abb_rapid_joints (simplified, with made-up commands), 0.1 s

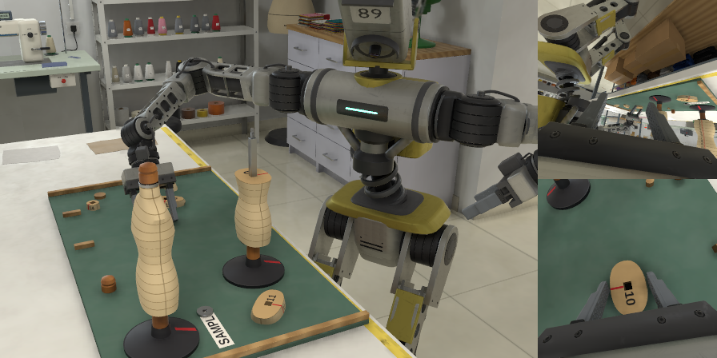R joints 90 96 -106 111 -62 51 -60, 376 -354 27, 31 53 -79, 86 -50 0, 63. L joints 95 120 -87 135 -40 84 -75, 200 282 159, 1 -74 -67, 100 0 0, 65. Torso joints 378. Base. Camera 1236 532 613, -77 -52 -38, -56 83 0
T_ROB_R: MoveAbsJ [90.5,96.0,-106.3,110.7,-62.2,51.2,-60.2], v10, fine, tool0;
T_ROB_R: g_MoveTo 63.2;
T_ROB_L: MoveAbsJ [95.3,120.3,-86.9,134.8,-40.2,83.9,-74.7], v10, fine, tool0;
T_ROB_L: g_MoveTo 64.8;
Set_torso [378.2];
Set_base [0.0,0.0,0.0];

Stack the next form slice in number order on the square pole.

T_ROB_R: g_MoveTo 61.3;
